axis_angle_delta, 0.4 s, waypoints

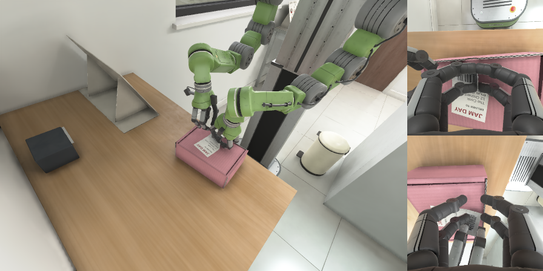R 505 -101 112, -2 23 -97, -99 -10 0, 21, tips 18 -20 146, 18 17 145, -18 17 145, -18 -17 146. L 502 -20 89, -23 -24 -94, 1 97 -25, 0, tips 18 5 129, 18 -4 129, -18 -3 130, -18 9 132. Base. Camera 963 218 619, -57 -40 -72, -66 74 11

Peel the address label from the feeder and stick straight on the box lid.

right position: 1.5 -0.5 0.0; rotation: -0.58 0.03 -0.82 12.4; gripper: 3.6; thumb: 0.0 -0.6 0.1; index: 0.0 0.9 0.1; middle: 0.0 0.9 0.1; ring: 0.0 -0.9 0.1
left position: -0.1 0.1 0.0; rotation: -0.97 -0.19 0.16 4.2; thumb: 0.0 -1.7 -1.4; index: 0.0 2.7 -2.3; middle: 0.0 2.5 -2.5; ring: 0.0 -2.9 -2.6
base: 0.0 0.0 0.0
